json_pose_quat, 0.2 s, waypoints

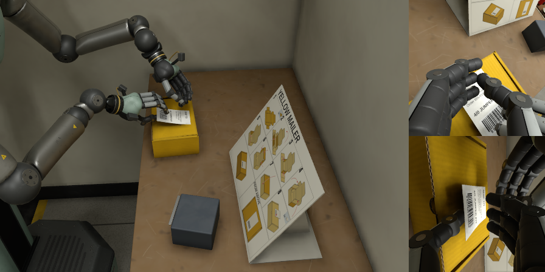R 530 175 117, 75 43 -50, 51 11 86, 26, tips 0 -23 145, 23 21 146, 0 21 146, -23 21 146. L 609 208 143, 55 -54 -64, -48 -83 28, 0, tips 0 9 145, 23 -2 146, 0 -6 148, -23 -2 146. Base. Camera 741 -887 942, -4 75 -66, 100 4 -2
{"right": {"position": [0.530, 0.175, 0.117], "rotation": [0.215, 0.492, 0.712, 0.453], "gripper": 0.026, "thumb": [0.000, -0.023, 0.145], "index": [0.023, 0.021, 0.146], "middle": [0.000, 0.021, 0.146], "ring": [-0.023, 0.021, 0.146]}, "left": {"position": [0.609, 0.208, 0.143], "rotation": [0.232, 0.887, -0.179, 0.356], "gripper": 0.000, "thumb": [0.000, 0.009, 0.145], "index": [0.023, -0.002, 0.146], "middle": [0.000, -0.006, 0.148], "ring": [-0.023, -0.002, 0.146]}, "base": [0.000, 0.000, 0.000]}

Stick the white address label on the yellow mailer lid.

{"right": {"middle": [0.000, 0.021, 0.147]}, "left": {"position": [0.610, 0.195, 0.131], "rotation": [0.232, 0.887, -0.181, 0.356], "thumb": [0.000, 0.006, 0.143], "index": [0.023, -0.001, 0.145], "middle": [0.000, -0.003, 0.146], "ring": [-0.023, -0.002, 0.145]}}
